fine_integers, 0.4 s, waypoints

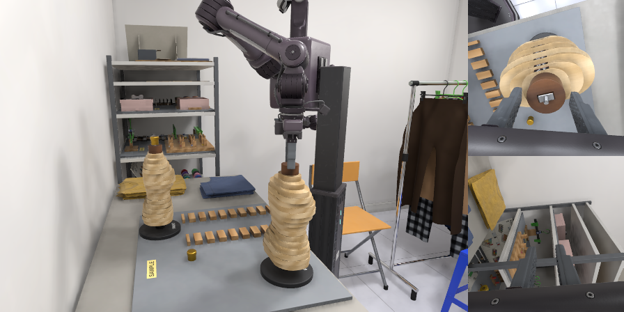R 247 -249 363, 88 48 -1, 1 0 100, 24. L -125 501 361, 0 -1 -100, -44 90 -1, 61. Base. Camera -438 1319 580, 51 -83 -23, -85 -52 0
24727,-24873,36275,9361,15758,15662,2412,-12482,50060,36120,-7090,30601,-86,6148,0,0,0

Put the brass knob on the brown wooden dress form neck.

24776,-24953,36246,9379,15752,15679,2412,-11990,51187,39971,-11211,28925,-310,5248,12,1,3
